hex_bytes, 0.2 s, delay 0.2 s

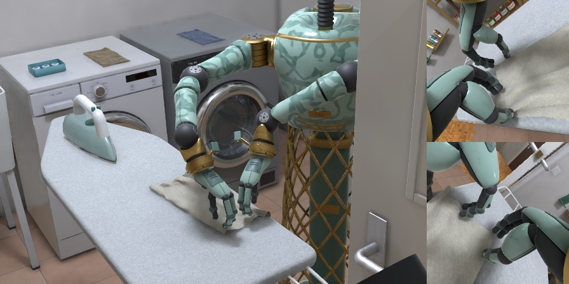R -23 728 1147, -1 100 -5, 63 -3 -78, 31, tips 12 18 104, 18 61 105, 3 61 105. L 44 733 1208, -1 100 -1, 40 1 92, 38, tips 12 -14 104, 18 -65 105, 3 -65 105. Camera 1642, -2 42 91, 100 6 0

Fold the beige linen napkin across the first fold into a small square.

7F67FD87A8057EB7FD9B3800800800800800800800800800818800846800800800854800800800800800800800800800
